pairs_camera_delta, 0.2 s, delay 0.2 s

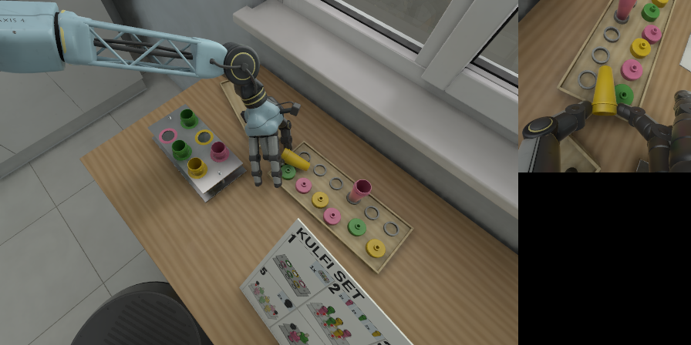R 69 -57 743, 43 66 62, -41 75 -52, 33, tips 0 -29 176, 30 111 168, 0 27 177, -30 112 167. Base. Camera 689, -2 -44 -90

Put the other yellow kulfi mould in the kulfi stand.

position x=+0 y=-5 z=-10 grip=-15 thumb thumb_x=+0 thumb_y=+12 thumb_z=-3 index index_x=+0 index_y=-6 index_z=+4 middle middle_x=+0 middle_y=-16 middle_z=-5 ring ring_x=+0 ring_y=-13 ring_z=+8
